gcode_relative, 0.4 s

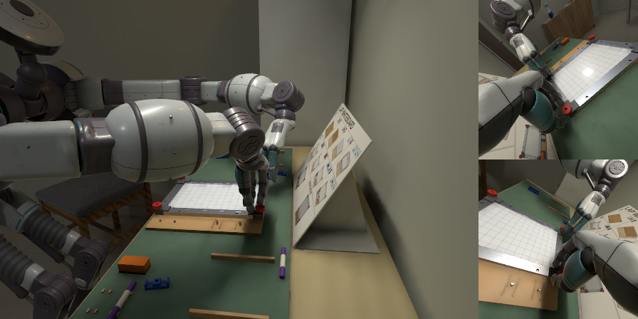R 834 -125 847, 1 1 -100, 23 97 2, 18, tips 22 39 152, 33 76 154, 9 80 154. L 871 77 848, -1 -1 -100, 20 98 -2, 22, tips 22 -37 153, 34 -79 155, 9 -79 154. Base. Camera 933 -871 1242, -16 93 -34, 99 16 -4

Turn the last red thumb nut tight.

T1 G91 G1 X17.0 Y-12.2 Z0.2 A0.0 B0.0 C0.0 S22.0
T1 M100 (thumb) -0.6 -4.2 0.8
T1 M100 (index) 0.2 3.9 0.4
T1 M100 (middle) -0.2 -1.5 0.0
T2 G91 G1 X-16.9 Y12.0 Z0.7 A0.0 B0.0 C0.0 S20.9
T2 M100 (thumb) -0.1 1.3 -0.4
T2 M100 (index) -0.8 1.0 0.7
